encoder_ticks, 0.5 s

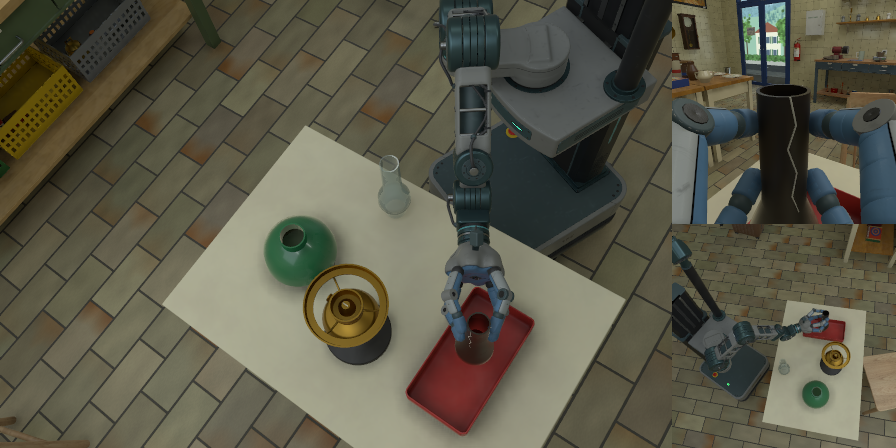R joints 32 -89 42 100 0 -52 135, 564 472 1015, 55 84 0, 59 -39 -71, 58, tips 0 -38 157, 38 0 157, 0 39 157, -38 0 157. Torso joints 534. Camera 783 689 2143, -9 -43 -90, -86 50 -15
2414,1032,2522,3187,2053,1458,3589,58,0,-38,157,38,0,157,0,39,157,-38,0,157,534

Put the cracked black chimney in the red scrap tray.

2403,1041,2586,3178,2056,1401,3592,43,0,-30,154,25,0,153,0,24,152,-24,0,152,534
